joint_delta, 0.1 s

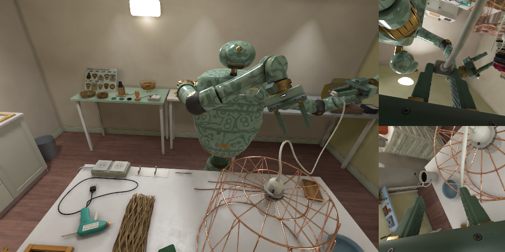R joints 100 -11 -57 80 97 -117 142, 460 169 516, 54 40 -74, -18 -81 -57, 54. L joints -47 60 100 98 -72 147 -101, 137 460 540, 21 -96 -21, 97 22 -4, 27. Torso joints 452. Base. Camera 988 -114 794, -86 -9 -51, -13 99 3

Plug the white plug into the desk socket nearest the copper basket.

R500500500499501500500500 L500500500500500500500475
